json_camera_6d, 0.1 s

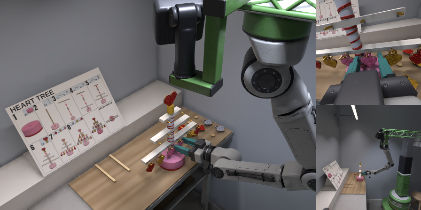R 101 169 1233, -79 -20 58, 59 -49 64, 49. Base. Camera 962, -4 -81 -58
{"arm": {"position": [0.101, 0.169, 1.233], "rotation": [-0.158, -0.850, -0.502, 0.594, -0.488, 0.639], "gripper": 0.049}, "base": [0.000, 0.000, 0.000]}

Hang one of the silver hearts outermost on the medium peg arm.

{"arm": {"position": [0.110, 0.173, 1.225], "rotation": [-0.158, -0.850, -0.503, 0.594, -0.488, 0.639], "gripper": 0.058}, "base": [0.000, 0.000, 0.000]}
